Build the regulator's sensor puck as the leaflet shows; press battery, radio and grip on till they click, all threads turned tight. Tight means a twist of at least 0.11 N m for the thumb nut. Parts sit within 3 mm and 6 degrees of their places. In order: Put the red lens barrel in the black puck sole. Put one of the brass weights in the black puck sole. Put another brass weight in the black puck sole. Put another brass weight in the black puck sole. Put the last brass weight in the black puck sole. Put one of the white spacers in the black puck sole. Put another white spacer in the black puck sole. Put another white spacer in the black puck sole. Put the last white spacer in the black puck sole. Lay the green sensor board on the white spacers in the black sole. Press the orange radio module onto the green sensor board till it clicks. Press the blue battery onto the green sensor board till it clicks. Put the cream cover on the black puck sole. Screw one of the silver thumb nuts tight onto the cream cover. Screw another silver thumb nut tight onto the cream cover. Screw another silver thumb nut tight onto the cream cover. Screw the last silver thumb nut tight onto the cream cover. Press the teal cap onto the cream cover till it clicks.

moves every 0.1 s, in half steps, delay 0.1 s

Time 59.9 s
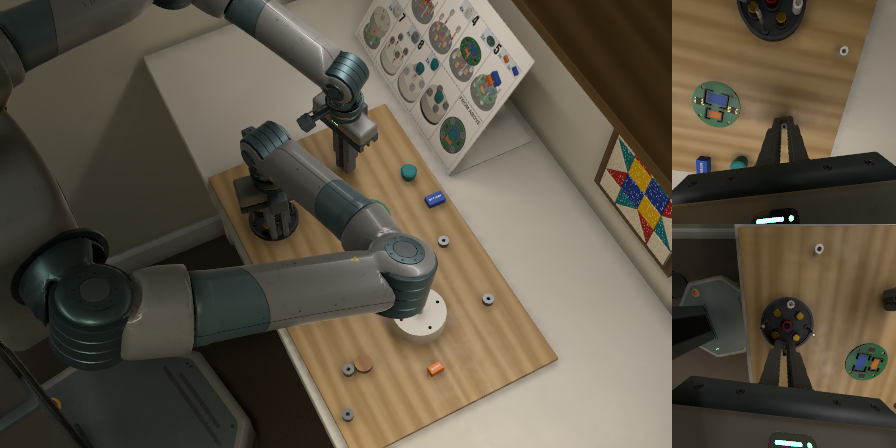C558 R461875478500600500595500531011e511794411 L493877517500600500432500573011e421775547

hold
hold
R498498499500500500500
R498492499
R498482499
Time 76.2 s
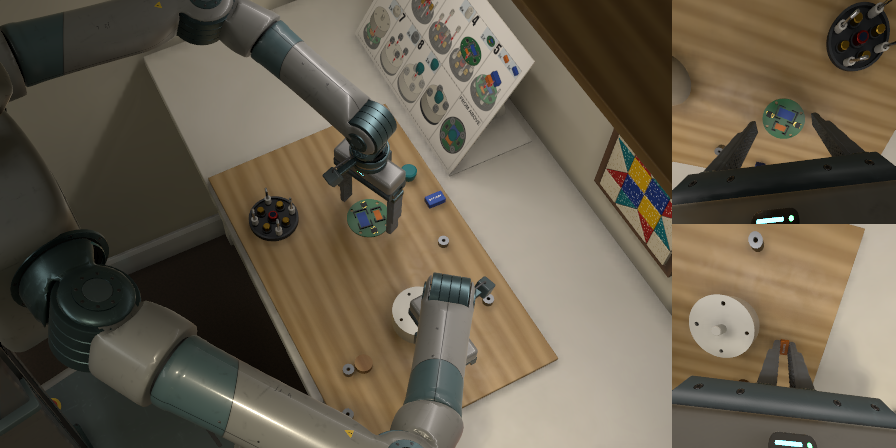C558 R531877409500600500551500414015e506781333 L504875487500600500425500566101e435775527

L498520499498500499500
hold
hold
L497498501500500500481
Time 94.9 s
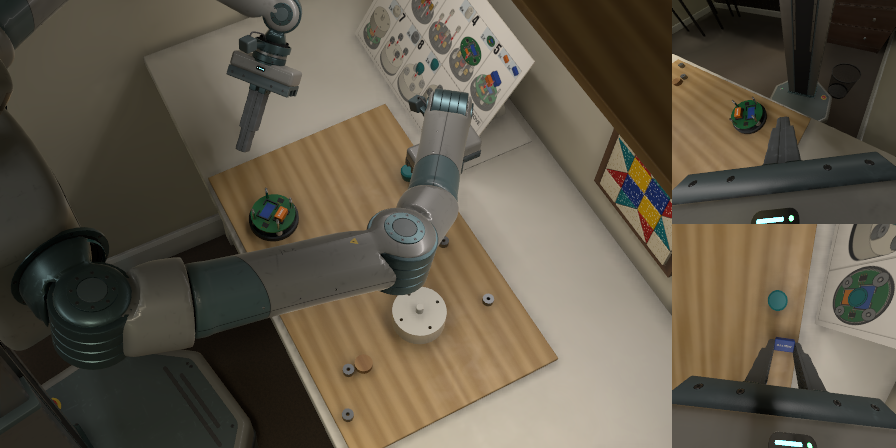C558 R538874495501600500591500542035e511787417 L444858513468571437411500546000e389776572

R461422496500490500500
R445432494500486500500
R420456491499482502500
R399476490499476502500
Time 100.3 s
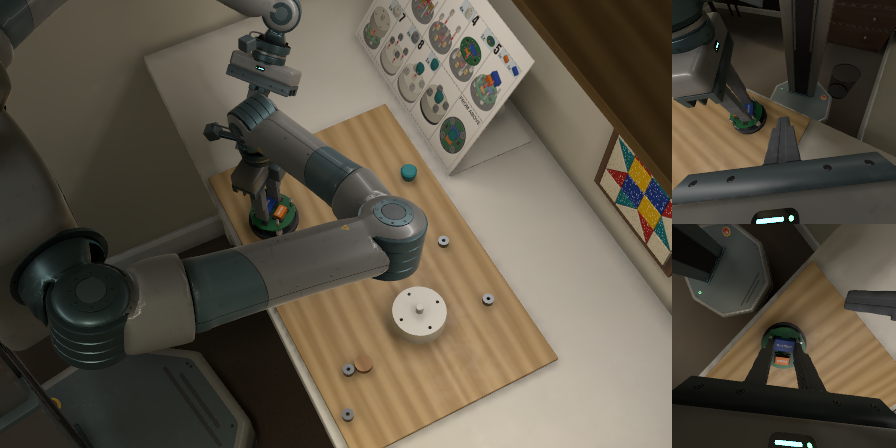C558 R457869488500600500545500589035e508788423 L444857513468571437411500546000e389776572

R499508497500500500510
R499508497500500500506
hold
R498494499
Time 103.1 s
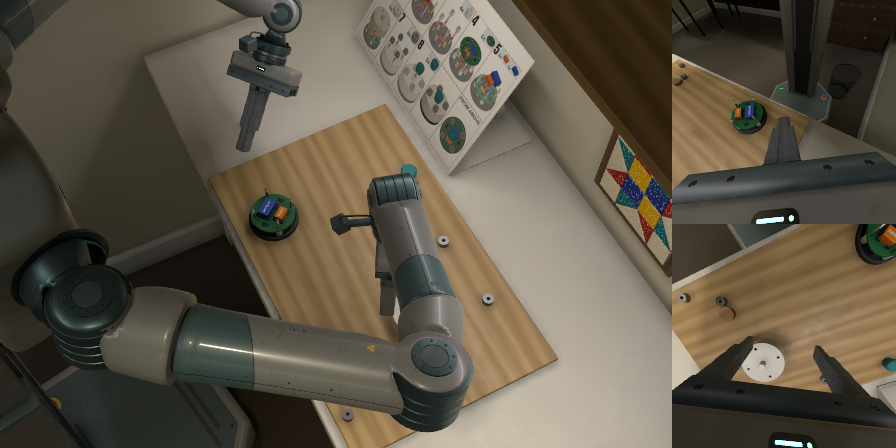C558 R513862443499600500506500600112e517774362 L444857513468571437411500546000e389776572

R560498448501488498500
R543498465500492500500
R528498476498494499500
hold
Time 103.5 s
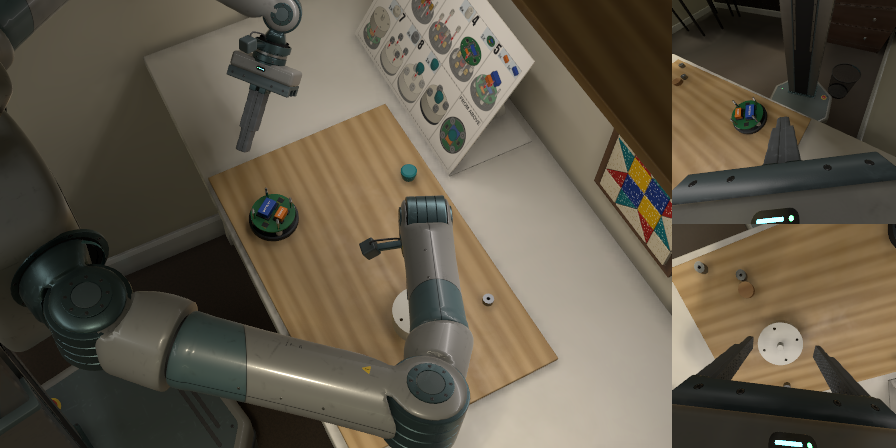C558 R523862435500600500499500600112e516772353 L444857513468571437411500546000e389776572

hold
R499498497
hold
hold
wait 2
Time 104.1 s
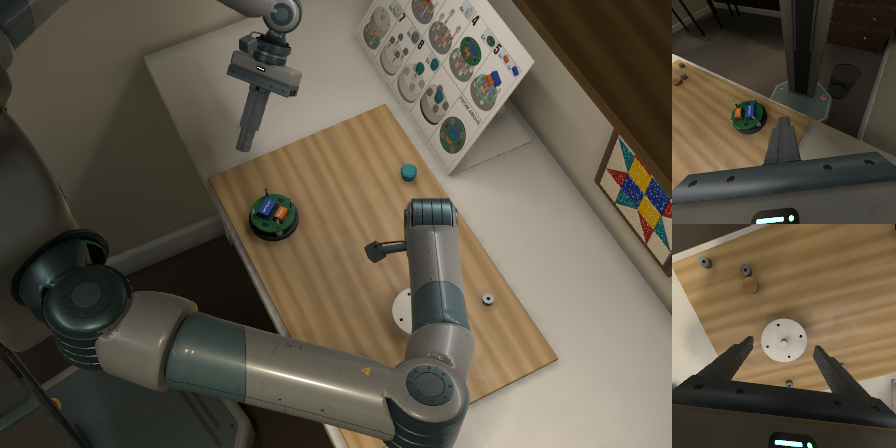C558 R525863433500600500498500600112e515771352 L444857513468571437411500546000e389776572

R497498501
R495496502
hold
hold
R498498499
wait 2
R498510499
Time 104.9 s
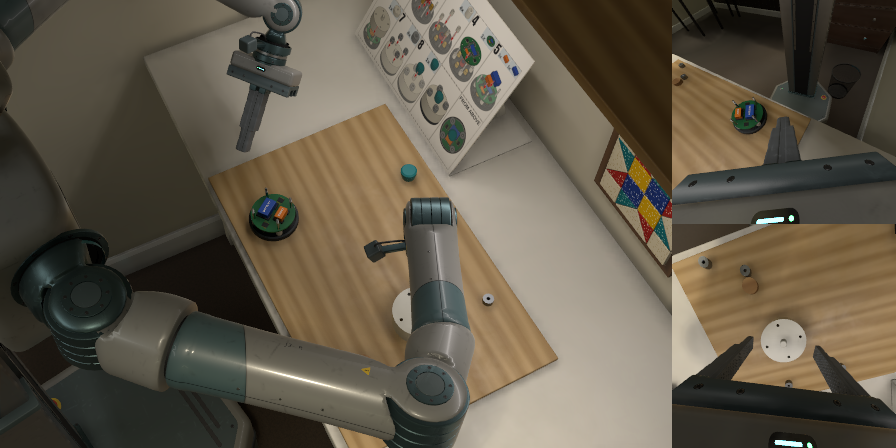C558 R525862434500600500498500600112e515771353 L444857513468571437411500546000e389776572

R498522499
R498538499
R498546499
R498548499
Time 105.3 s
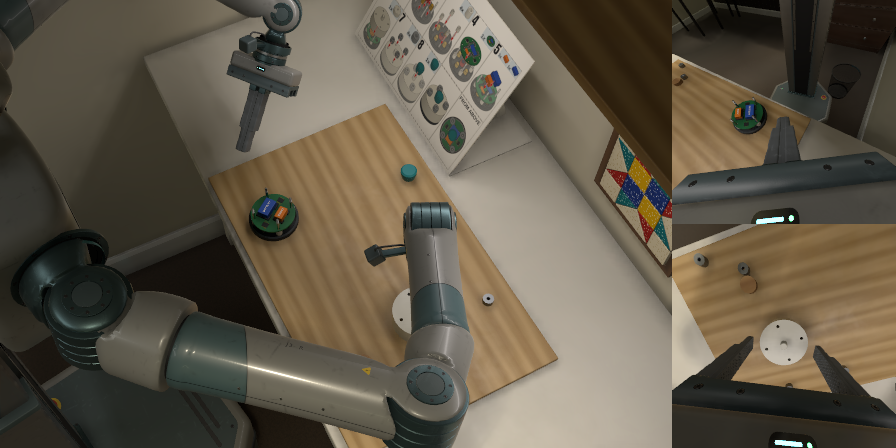C558 R525866433500600500498500600112e515773353 L444857513468571437411500546000e389776572

R498546499
R498534499
R497524501
R498512499
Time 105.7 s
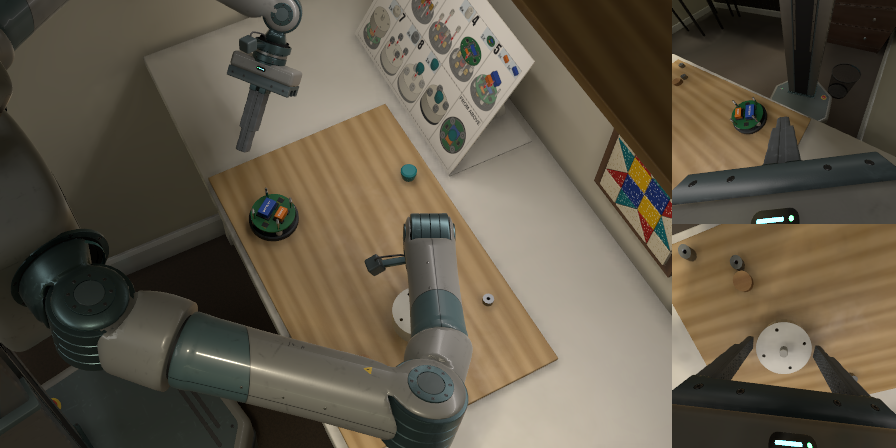C558 R525874433500600499498501600112e515777354 L444857513468571437411500546000e389776572

hold
hold
R498498499502500501478
hold
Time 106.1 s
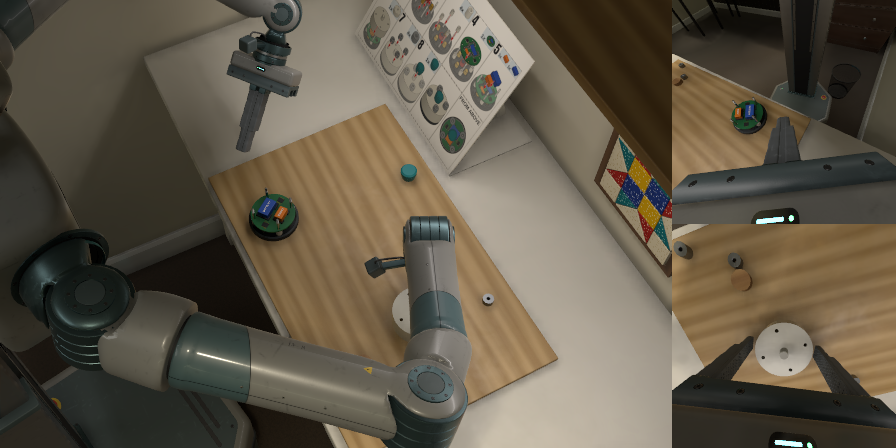C558 R525875433500600500498500600112e515778355 L444857513468571437411500546000e389776572

hold
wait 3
R497484501
R496466500
R492440505
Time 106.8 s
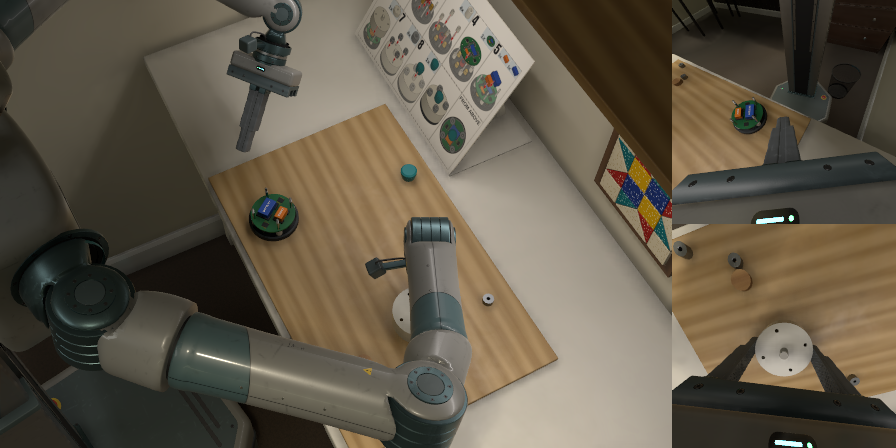C558 R525875433500600500498500600095e515777354 L444857513468571437411500546000e389776572

R485424511
R472422524498502499500e508466518
R457432535498504499500e510472529
R437456553500506500500e513484550
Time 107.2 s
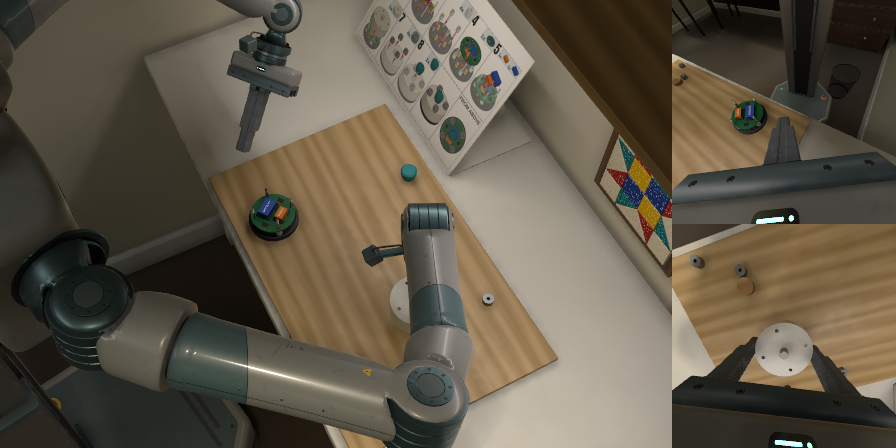C558 R523865435500600500498500600095e515773353 L444857513468571437411500546000e389776572

R424476567500506500500e515498568
R410492580500506500500e516508587
R401496587500506500500e516508600
R396498589500508500500
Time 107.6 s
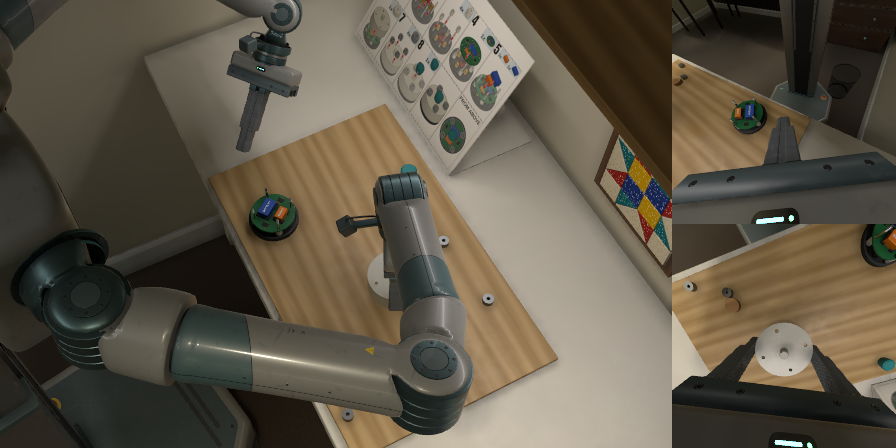C558 R512859445500600500502500600095e518771362 L444857513468571437411500546000e389776572

R395498593502508501500
R395498593502508501500
R395498593502508501500
R394498590500508500500
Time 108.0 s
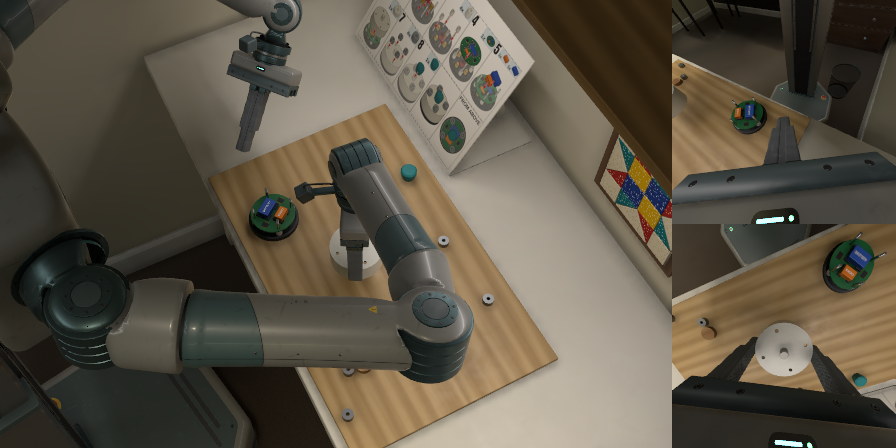C558 R496859460500600500506500600095e519773380 L444857513468571437411500546000e389776572

R395498591500508500500
R399496588500506500500e481510625
R408498581502506501500
R422498567502504501500
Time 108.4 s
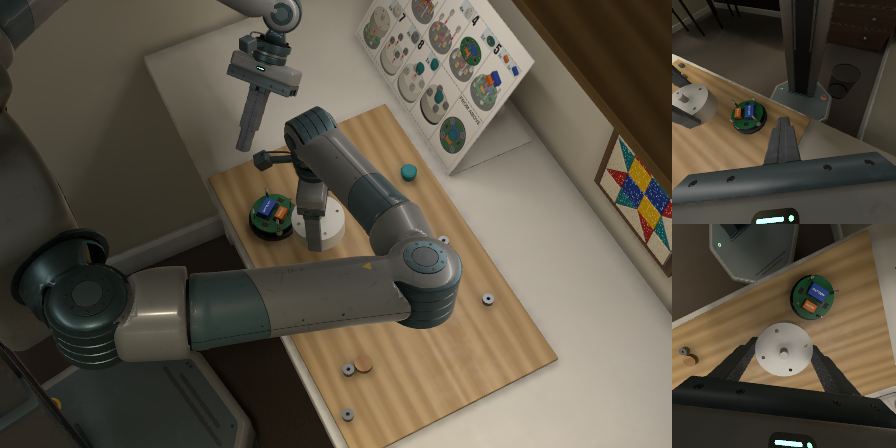C558 R479859475500600500511500599095e517776401 L444857513468571437411500546000e389776572

R435498555502504501500
R454496538
R469498525500502500500
R483498511500502500500
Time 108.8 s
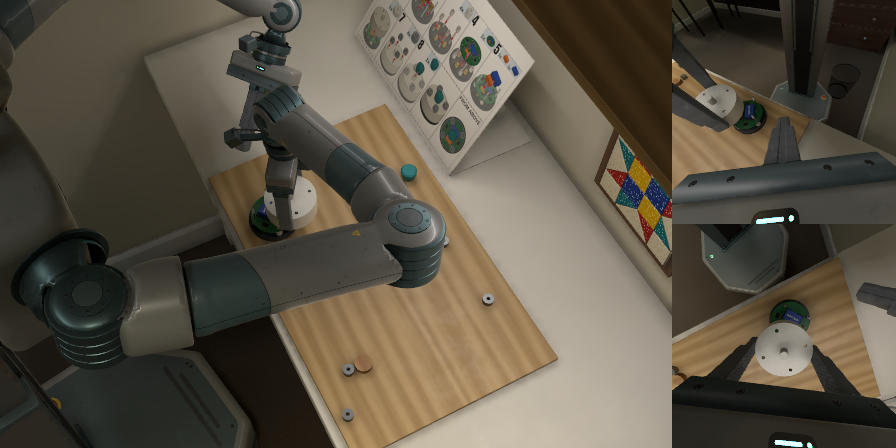C558 R467859485500600500513500599095e513777415 L444857514468571437411500546000e389777572

hold
R496498499
hold
hold
hold
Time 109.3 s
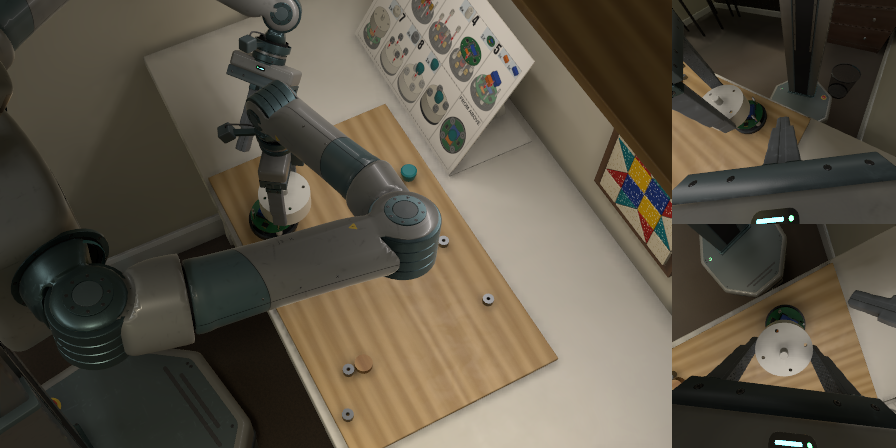C558 R465859487500600500514500599095e512778418 L444857514468571437411500546000e389777572

hold
R501498498
hold
hold
R499498497
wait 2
R485500499
R472500500
R461502502
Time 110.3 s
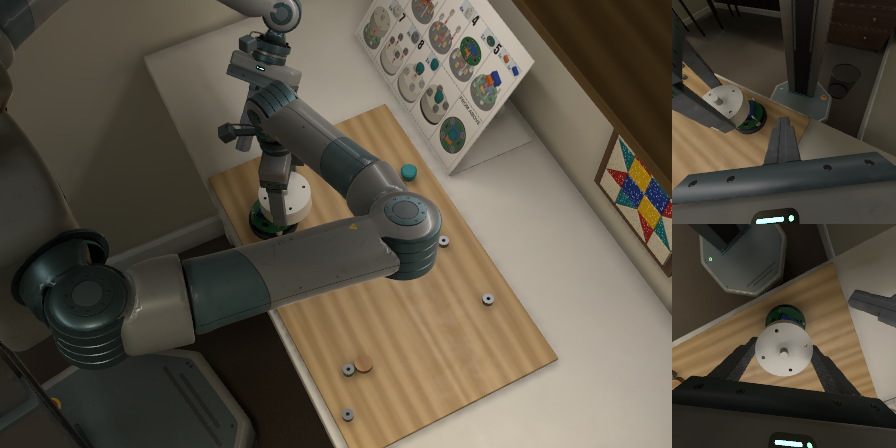C558 R465859486500600500514500599095e512778418 L444857513468571437411500546000e389777572

R460506504
R471520502
R483534500
R494544498
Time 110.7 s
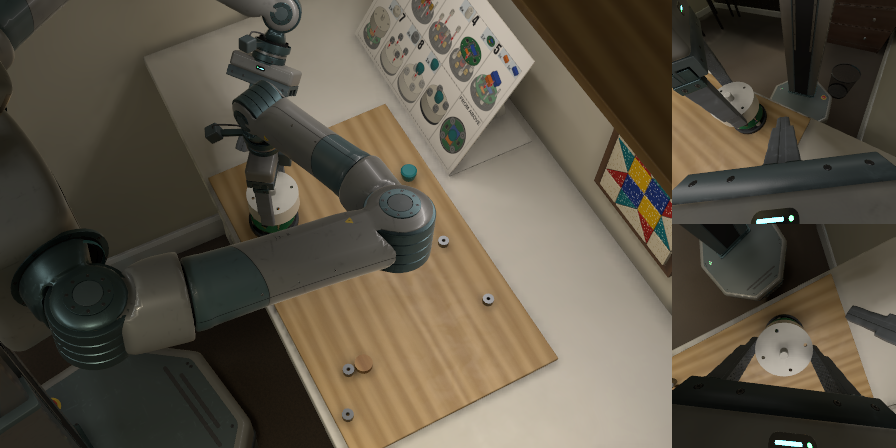C558 R459861487500600500514500599095e511780422 L444857514468571437411500546000e389777572

R498548499
R500542500
R498534499
R499524497
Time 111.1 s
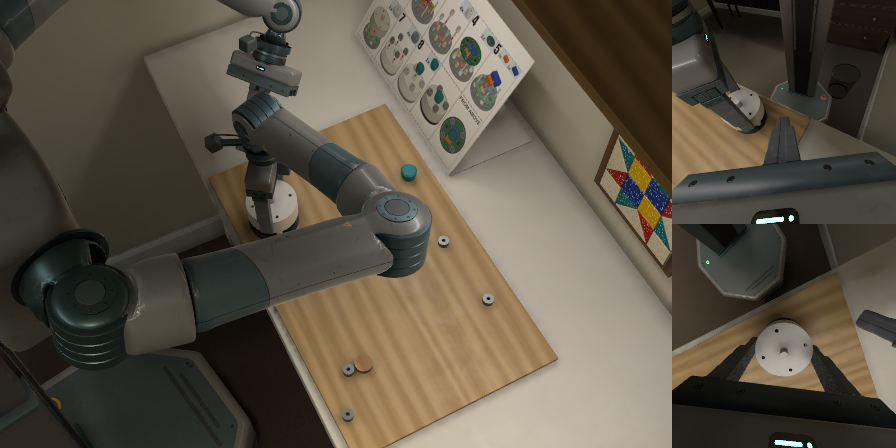C558 R459868487500600500514500599095e510785422 L444857513468571437411500546000e389777572

R499518497
R499510497
R501506498
hold
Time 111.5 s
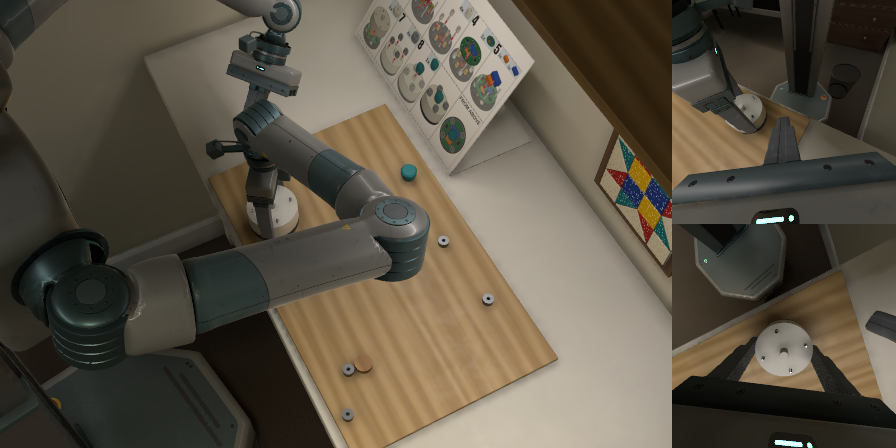C558 R458872487500600500514500599095e509787422 L444857513468571437411500546000e389777572

hold
hold
R499498497500500500511
hold
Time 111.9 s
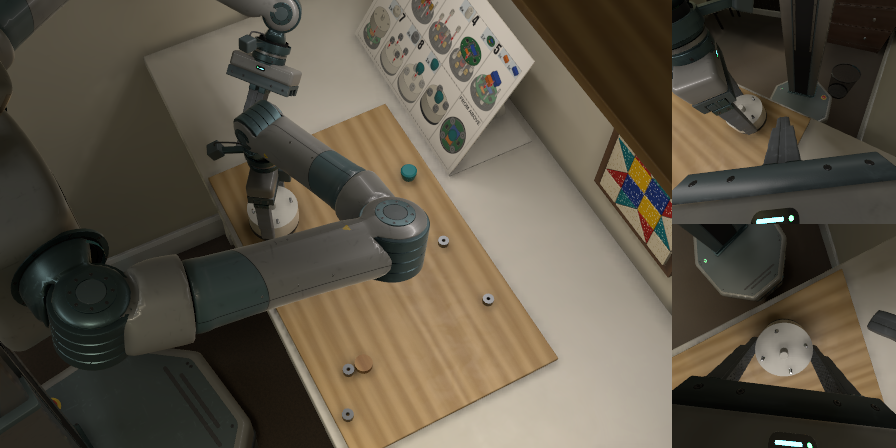C558 R459873487500600500514500599095e509787422 L444857514468571437411500546000e389777572

hold
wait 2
R498488499
R498476499
R498456499
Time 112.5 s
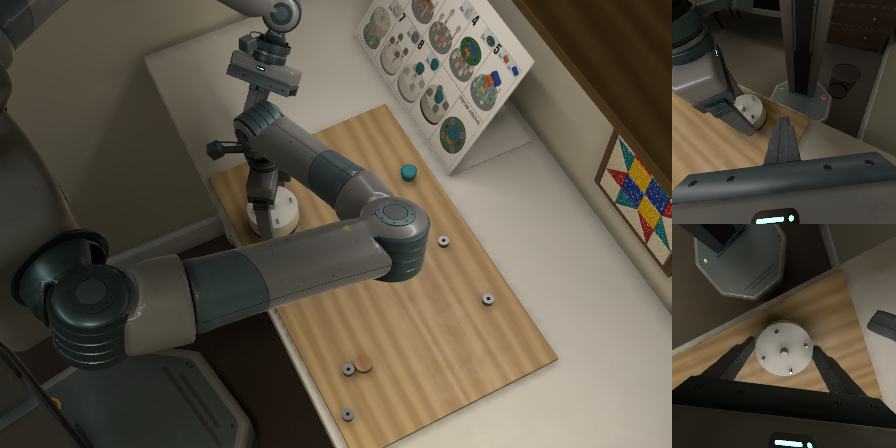C558 R459872487500600500514500599106e509787422 L444857514468571437411500546000e389777572

R499444497
R499442497
R500452496
R506468496500498500500
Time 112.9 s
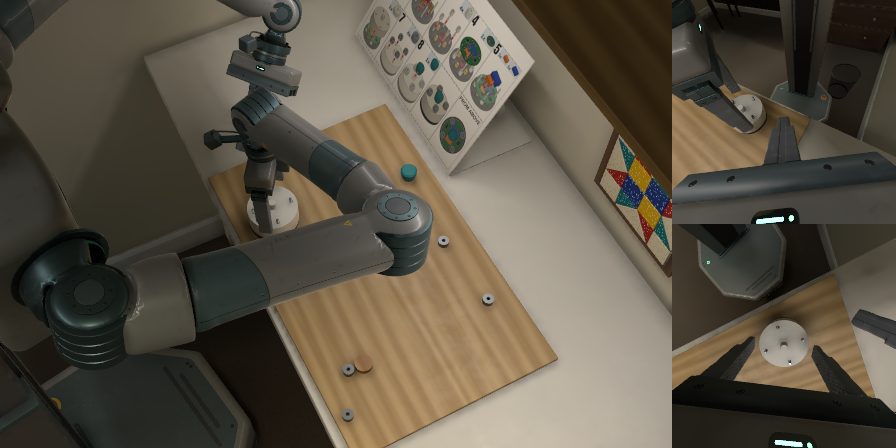C558 R458864487500600500514500599106e510783422 L444857513468571437411500546000e389777572

R517484494500494500460
R533494491500486500460
R554496488500480500460 L501498496
R577498482500472500469 L510498485e521500489
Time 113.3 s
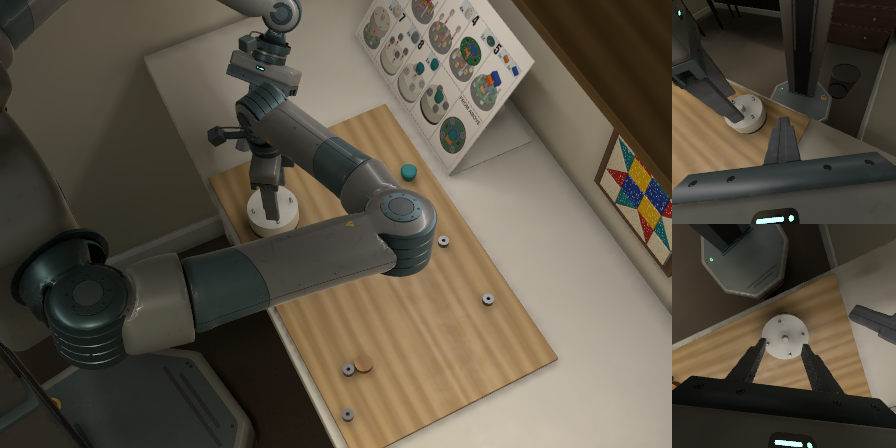C558 R462861487500600500509500600066e511780420 L444857514468571437411500546000e389777572

R598498479500466500500 L524500470e537500480
R616498475500458500500 L542500450
R630500472500454500500 L557502434
R637500470500452500500e518476434 L565502424
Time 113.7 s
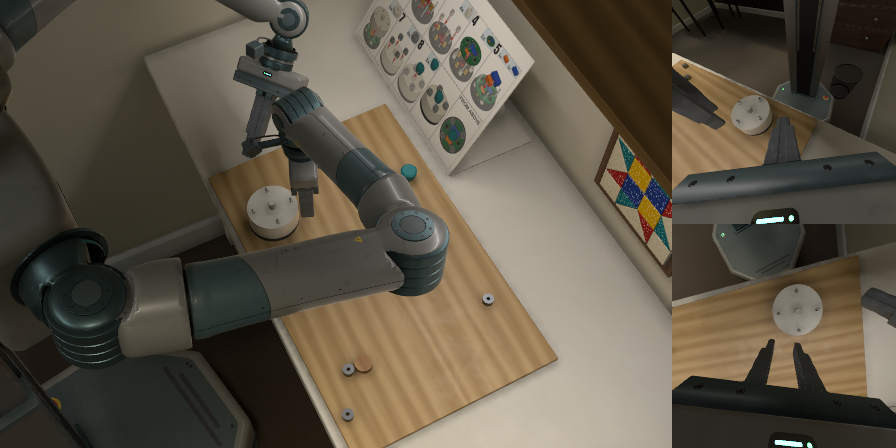C558 R478861484500600500489500599035e515777411 L449858509468571437411500546000e393776570

R637504470500450500500 L565504422500500500500
R636508472500450500500 L556502431e568512449
R636516472501450498500 L542502445
R636520472501450498500 L525500467
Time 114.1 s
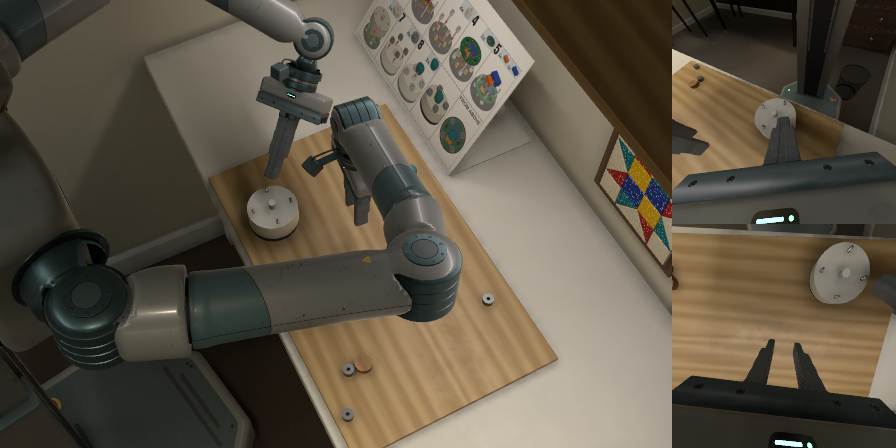C558 R501862479499600500462500593035e518774400 L459858497467571437411500546000e404779562

R635524471501450498500
R628528473501452498500
R618528476501456498500
R601526480501462498500
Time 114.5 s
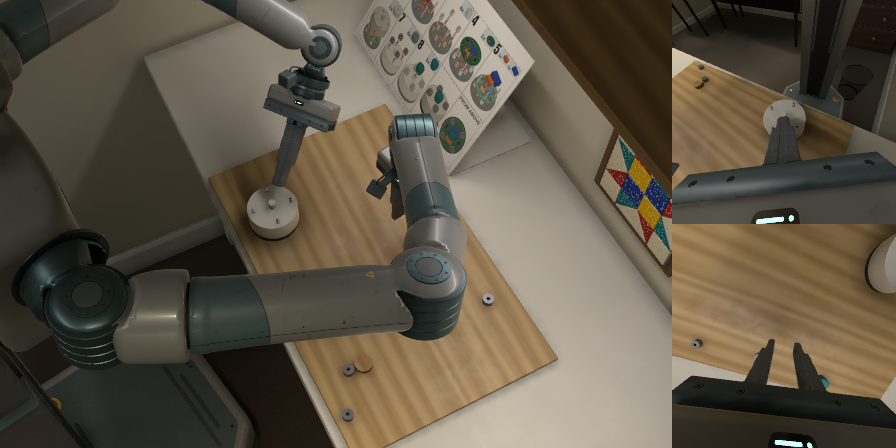C558 R523867475499600500438500579035e518775394 L462859494468571437411500546000e407779559

R583522484501470498500
R558516488501478498500
R537510492501486498500
R518504496
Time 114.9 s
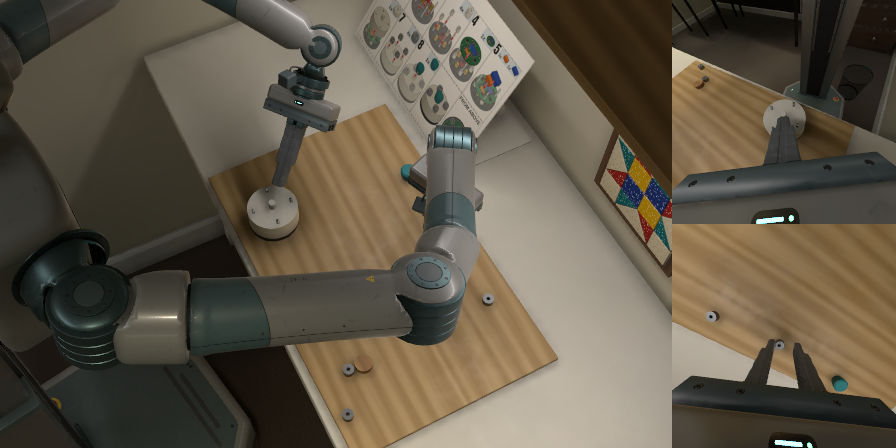C558 R537870473500600500426500567035e518777393 L462859494468571437411500546000e407779559

hold
hold
L498498499
R498498499500500500500
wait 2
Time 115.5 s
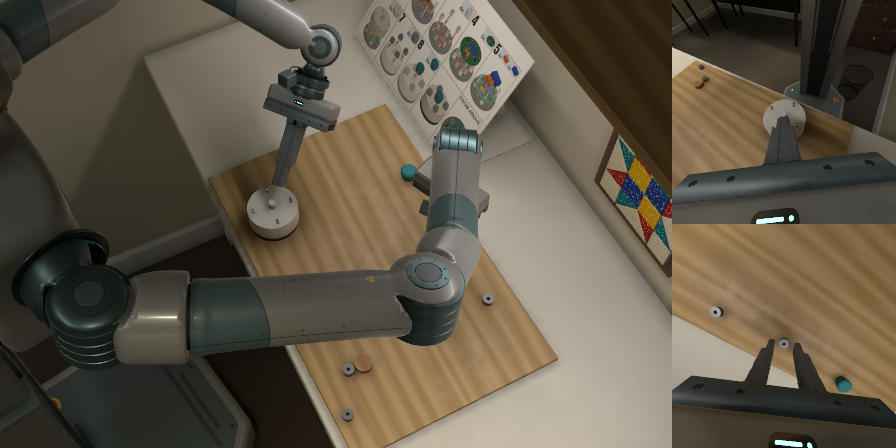C558 R539871472500600500425500566035e518778393 L462859494468571437411500546000e407779559

R496496499
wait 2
L496498500
R498498499
hold
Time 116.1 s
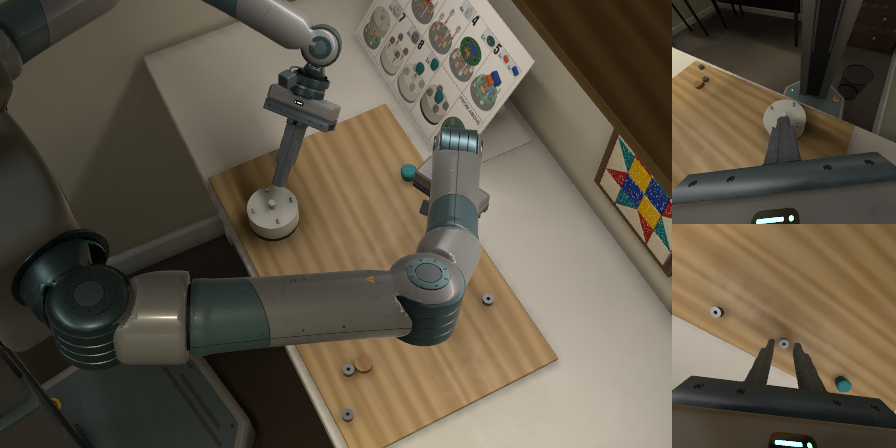C558 R539871472500600500425500566035e518778393 L462859494468571437411500546000e407779559

L497498501
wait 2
R499516502
R499534502
R500542500
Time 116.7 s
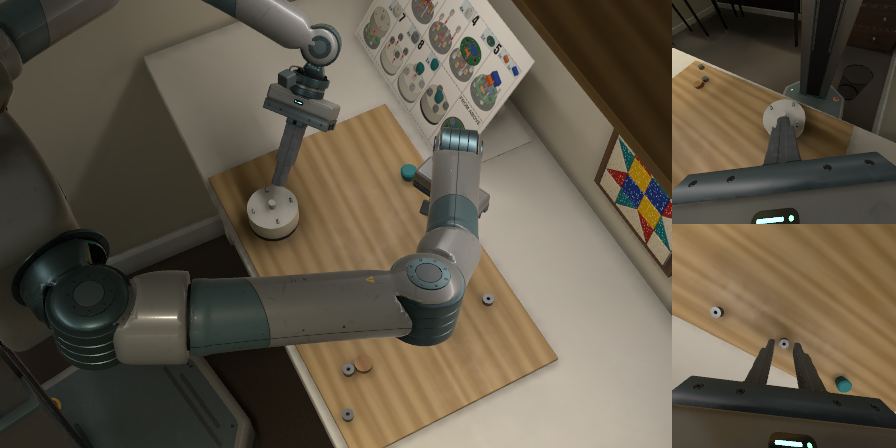C558 R539871472500600500425500566035e518778393 L462858494468571437411500546000e407779560

R500536500
R498522499
hold
hold
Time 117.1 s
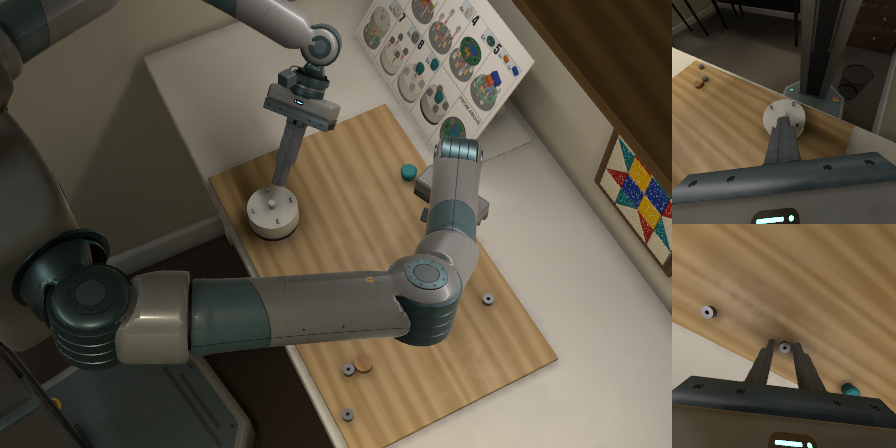C558 R539878472500600500425500566035e517782395 L462859494468571437411500546000e407779560

R498498499500500500479
hold
hold
hold
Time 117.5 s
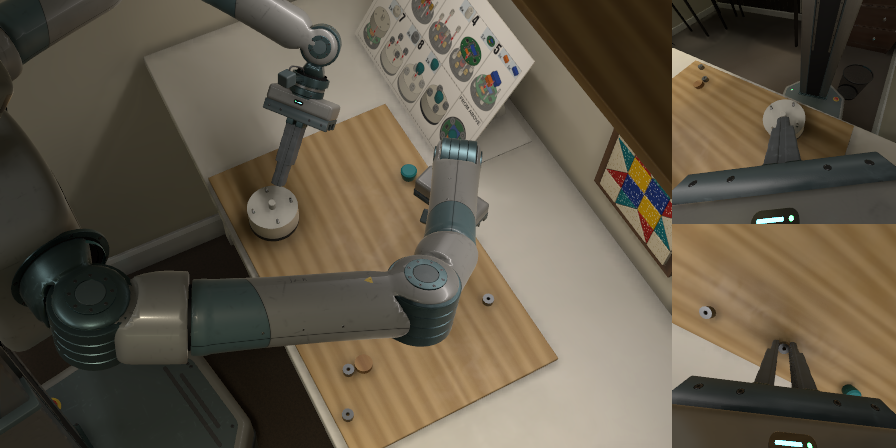C558 R539878472500600500425500566018e517782395 L462858494468571437411500546000e407779560

hold
R496496500500500500495
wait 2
R498498499
R498496499
R498482499
R496464499
R491438501501498498500
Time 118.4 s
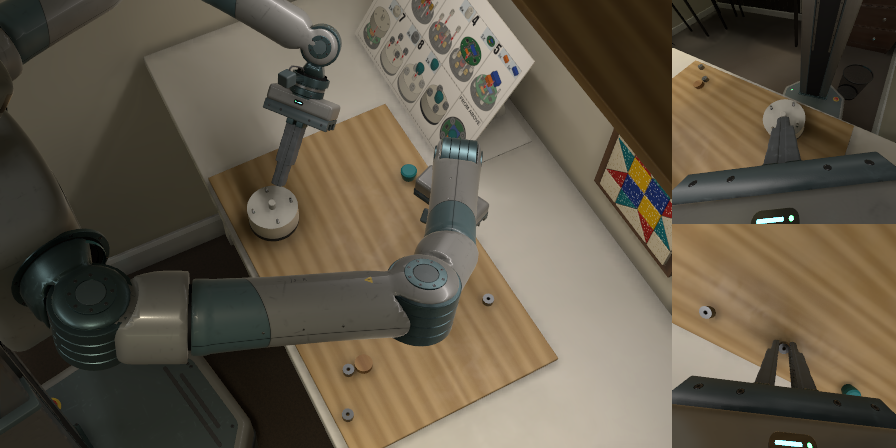C558 R539878472500600500425500566018e517782395 L462859494468571437411500546000e407779560

R480420501500494500500
R464416506500490500500
R444428507497484501500
R421452511498478499500e502468505
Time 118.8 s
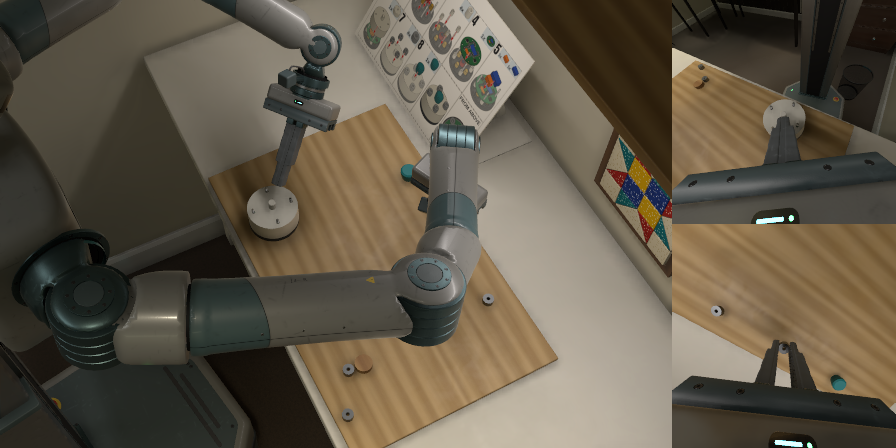C558 R537867473500600501423500564018e518776392 L462858494468571437411500546000e407779560

R401474512500470500500
R383490516500466500500
R372496518499462502500
R365498518499460502500
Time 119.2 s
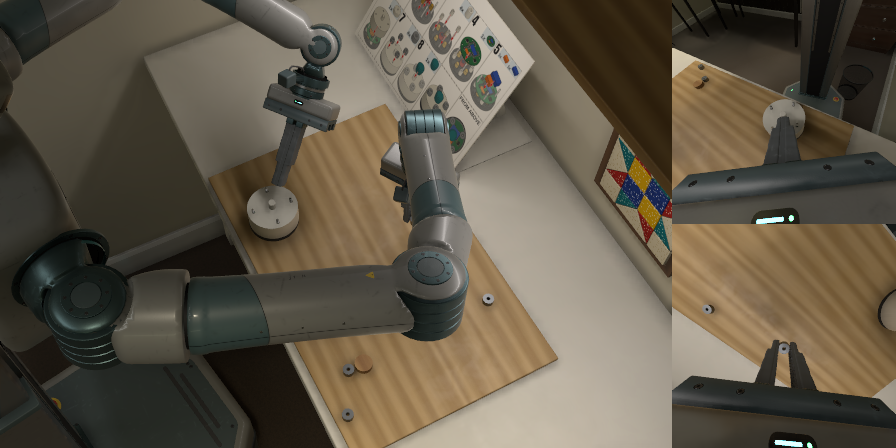C558 R523861475501600500414500552018e519772392 L462859494468571437411500546000e407779560

R363500519499460502500
R361500518499460502500
R363500519500460500500
R363498517500458500500
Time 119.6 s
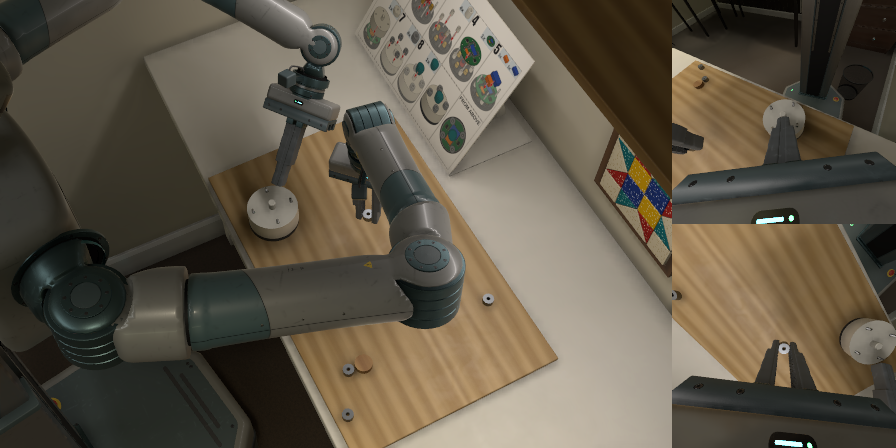C558 R501861478500600500405500531018e518772398 L462858494468571437411500546000e407779560

R363498517500458500500
R363498519499460502500
R363498519499460502500
R370498517499462502500
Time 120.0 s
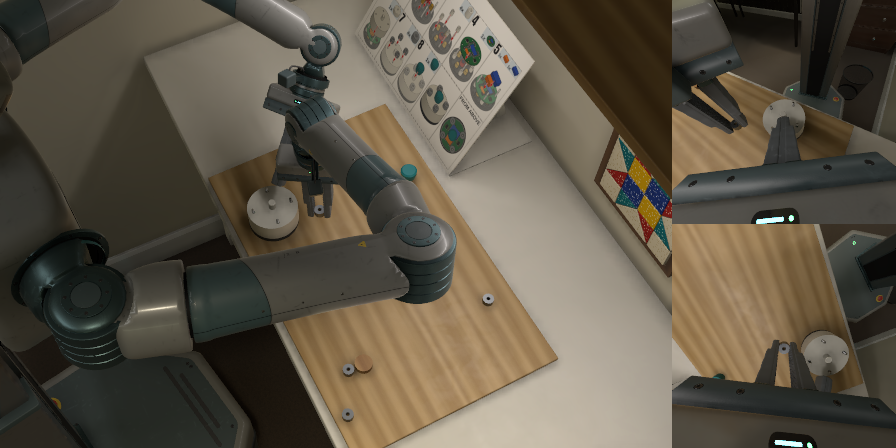C558 R478861481501600500400501508018e516773408 L462858494468571437411500546000e407779560

R379498517500464500500e471506583
R397498513500470500500e473504571
R415498511500476500500e475504561
R440498505499482502500e483502541
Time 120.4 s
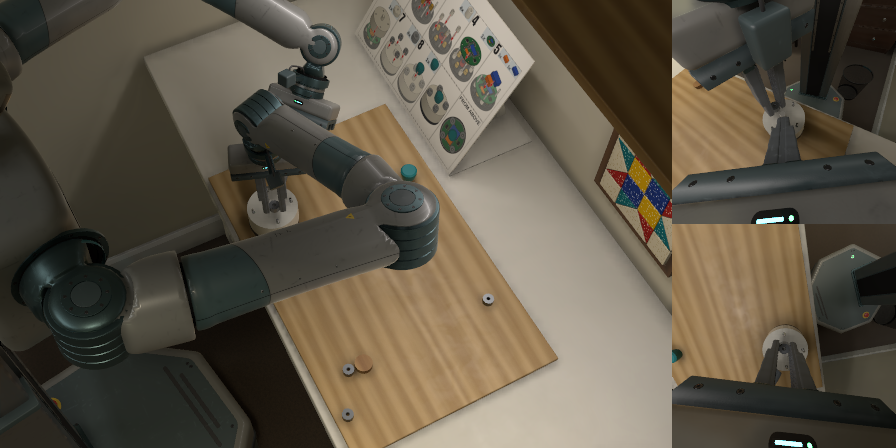C558 R458861483501600500401501487018e511774421 L462858494468571437411500546000e407779560

R460498504499488502500e488504527
R478498500
hold
hold
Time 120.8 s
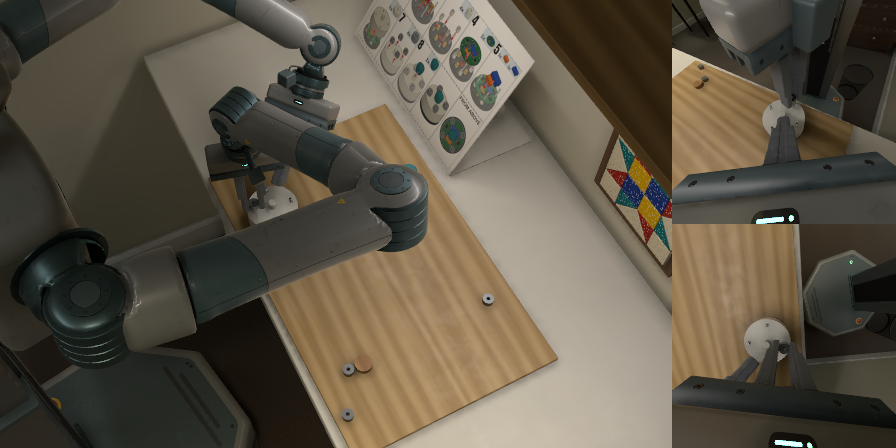C558 R450861484500600499402500479018e509775427 L462859494468571437411500546000e407779560

hold
L498512499
L496526499
L496536499
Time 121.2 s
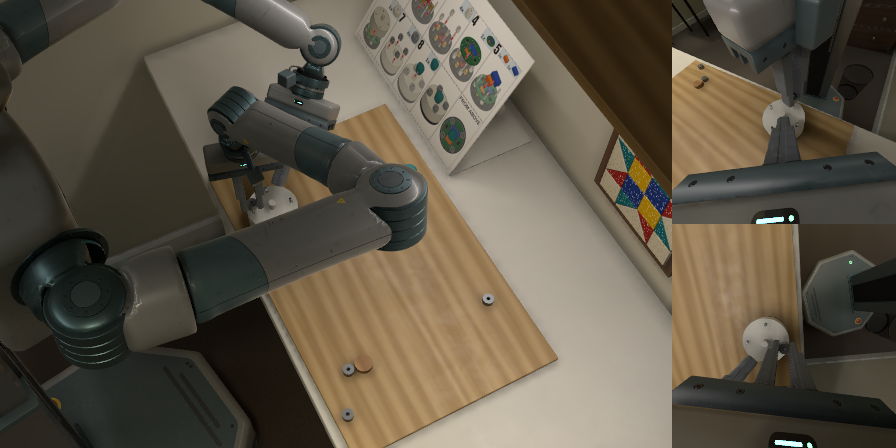C558 R450861484500600499402500479018e509775428 L462859494468571437411500546000e407779560

L496534499
L498528499
L498520499
hold
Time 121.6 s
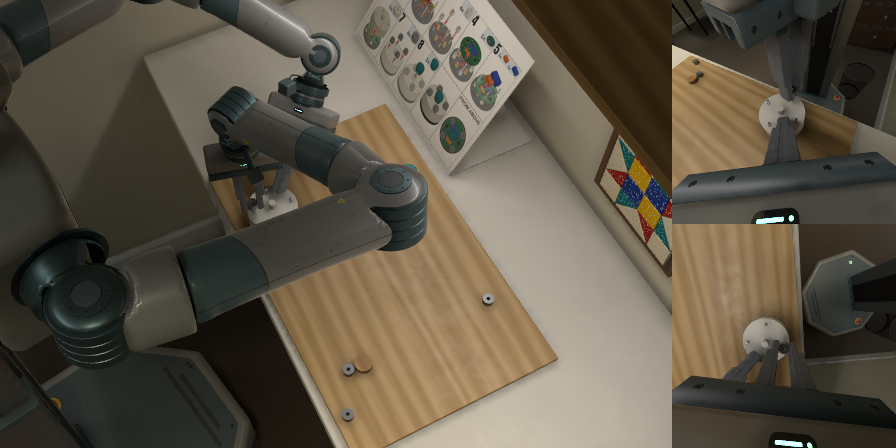C558 R450861484500600499402500479018e509775427 L461865494468571437411500546000e407784558

hold
hold
hold
R498508499
R498514499
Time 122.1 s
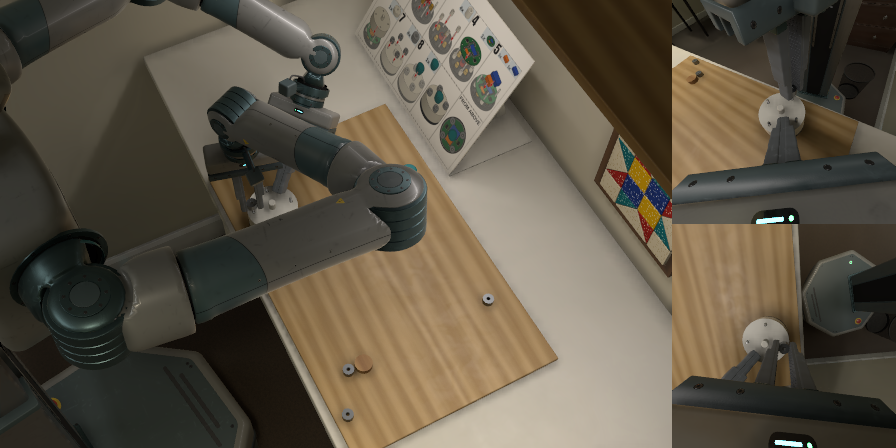C558 R450861484500600499402500479018e509775427 L461865494467570437411500546000e408784558

R498520499503500499500
R498520499
R498518499
R500516500500508500500
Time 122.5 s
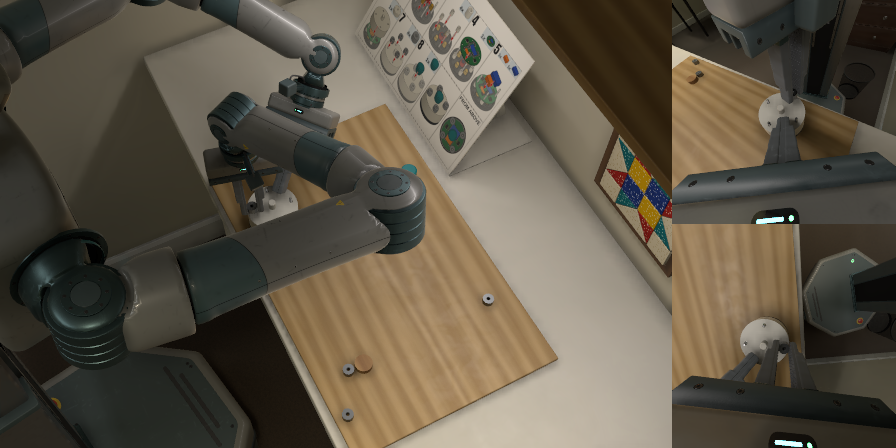C558 R449864484500600500402500479018e508777427 L461865494467570437411500546000e408784558

R500510500500546500500
R498504499500590500500
R498500499500624500500
R498500499500638500500
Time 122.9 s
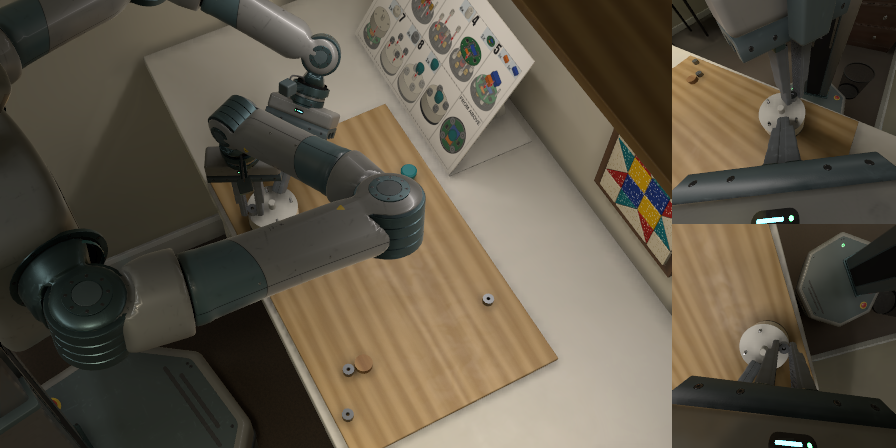C558 R450866484500600500400500508018e508780427 L461865494467570437411500546000e408784558

R498500499500642500500
R498500499501644498500
R498500499500644500500
R498500499500644500500
